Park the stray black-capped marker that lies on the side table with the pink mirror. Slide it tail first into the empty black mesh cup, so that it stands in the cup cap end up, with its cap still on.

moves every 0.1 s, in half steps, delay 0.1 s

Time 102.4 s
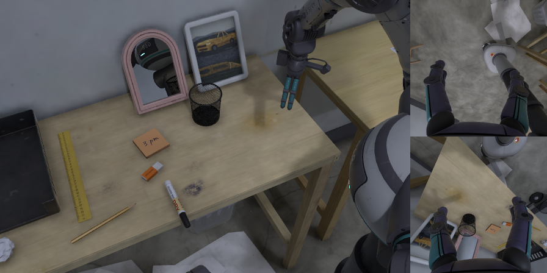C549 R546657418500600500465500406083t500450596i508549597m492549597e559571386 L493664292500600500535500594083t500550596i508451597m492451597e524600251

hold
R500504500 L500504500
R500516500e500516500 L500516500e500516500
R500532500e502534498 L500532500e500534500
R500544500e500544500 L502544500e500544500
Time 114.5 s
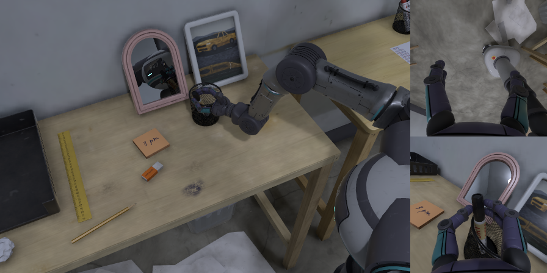C549 R492690449417505555549461578014t500487596i508512597m492513597e547637414 L493689292500600500535500594083t500550596i508451597m492451597e524624251

Rt500497500i500503500m500503500
Rt500493500i500507500m500506500
hold
hold
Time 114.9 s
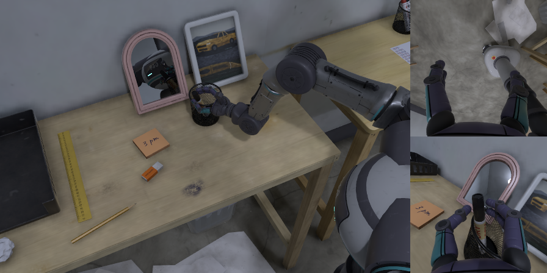C549 R492690449417505555549461578022t500483596i508516597m492517597e547637414 L493689292500600500535500594083t500550596i508451597m492451597e524624251

hold
hold
R502498500t500499500m500501500
R511496493t500496500i500504500m500505500
R521492486t500492500i500508500m500508500
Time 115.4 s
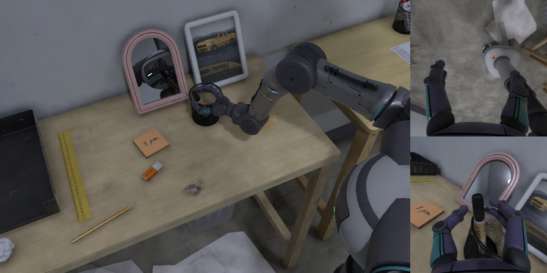C549 R492689449417505555549461578029t500480596i508520597m492520597e547636414 L493689292500600500535500594083t500550596i508451597m492451597e524624251

R532484479t500489500i500510500m500510500e502472496
R540478473t500490500i500510500m500510500e503462494
R546470470e508458495
R548464470
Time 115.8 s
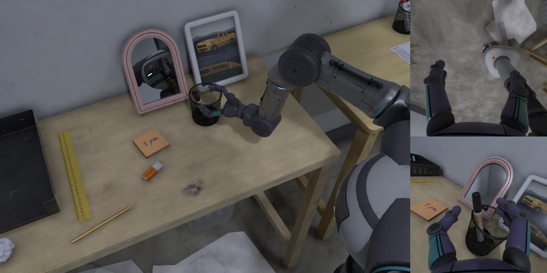C549 R500686443417505555549461578050t500469596i508530597m492530597e548631413 L493689292500600500535500594083t500550596i508451597m492451597e524624251

R546460470
R540460473
R525476484
R508492495
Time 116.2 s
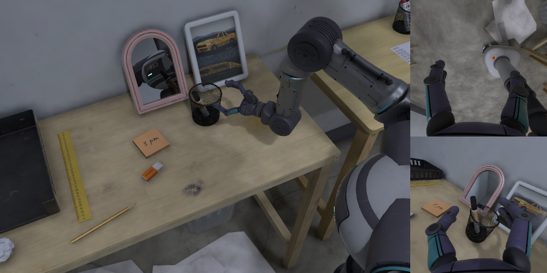C549 R509677437417505555549461578054t500467596i508532597m492532597e551620412 L493689292500600500535500594083t500550596i508451597m492451597e524625251

hold
hold
hold
hold
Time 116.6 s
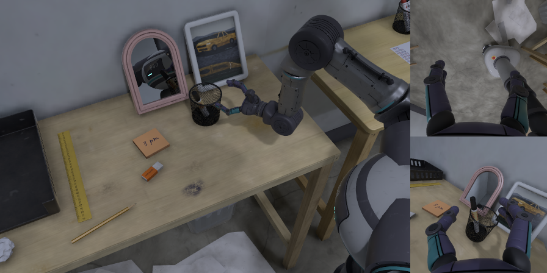C549 R509677437417505555549461578054t500467596i508532597m492532597e551619412 L493689292500600500535500594083t500550596i508451597m492451597e524625251

hold
hold
hold
hold
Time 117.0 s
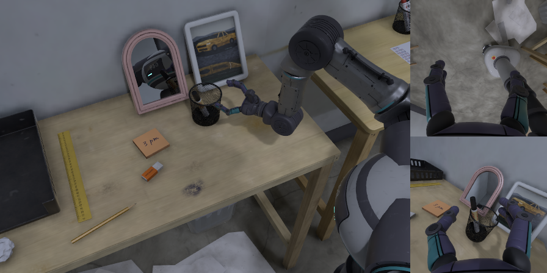C549 R509677437417505555549461578054t500467596i508532597m492532597e551620412 L493689292500600500535500594083t500550596i508451597m492451597e524625251

done
